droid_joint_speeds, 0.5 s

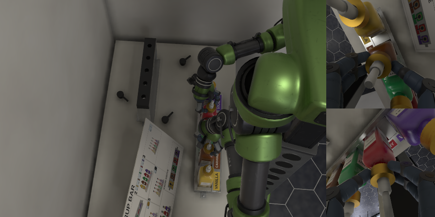R joints -37 -29 121 29 -68 154, 202 -33 187, -29 3 -96, -43 -90 10, 28, tips 0 -22 144, 12 19 146, -12 26 146. L joints -71 -42 129 -30 -74 -128, 163 137 191, -9 21 -97, 93 -33 -16, 30, tips 0 23 144, 12 -24 146, -12 -24 146. Torso joints 837. Base. Camera 176 617 1548, 13 -39 -91, -96 -29 -1

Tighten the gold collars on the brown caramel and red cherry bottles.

[0.00, 0.00, 0.00, 0.00, 0.00, 0.00, 0.90, 0.000, 0.000, 0.000, 0.000, 0.000, 0.000, 0.000, 0.000, 0.000, 0.07, -0.11, 0.03, 0.31, 0.41, -0.85, 0.88, 0.000, 0.005, 0.002, 0.000, -0.004, 0.002, 0.000, -0.004, 0.001, 0.000, 0.000, 0.000, 0.000]
